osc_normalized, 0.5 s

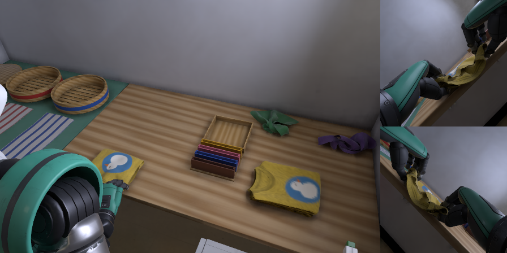R 324 -57 869, 74 13 -66, 61 30 74, 3, tips 15 33 125, 21 52 126, 4 50 126, -12 52 122, -28 52 109. L 334 75 872, 74 -15 -66, -60 30 -74, 7, tips 15 -33 126, 21 -56 126, 4 -54 126, -13 -52 122, -28 -52 109. Base. Camera -166 -540 1680, 71 29 -65, 35 -94 -3

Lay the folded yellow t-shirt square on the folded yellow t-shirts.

[-0.007, -0.004, -0.005, 0.000, 0.000, 0.000, 1.00, 0.026, 0.213, -0.113, -0.013, -0.116, -0.056, 0.005, -0.064, -0.033, 0.000, -0.019, 0.001, -0.001, -0.007, 0.000, -0.006, 0.003, -0.005, 0.000, 0.000, 0.000, 1.00, 0.014, -0.137, -0.058, -0.006, 0.073, -0.030, 0.003, 0.042, -0.023, 0.000, 0.019, 0.001, 0.003, 0.007, 0.000, 0.000, 0.000, 0.000]
